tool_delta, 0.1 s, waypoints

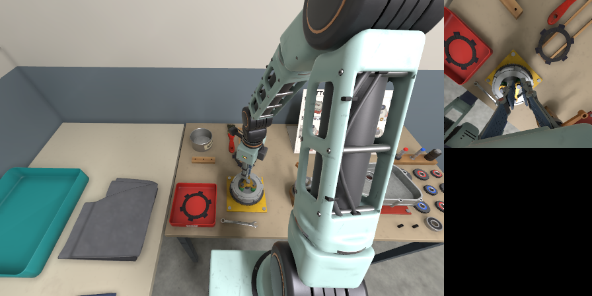R 94 630 397, 0 100 0, 51 0 86, 16. Base. Camera 752, 0 77 63, 100 0 0

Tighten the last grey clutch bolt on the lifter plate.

R500500500500500501499 B500499500
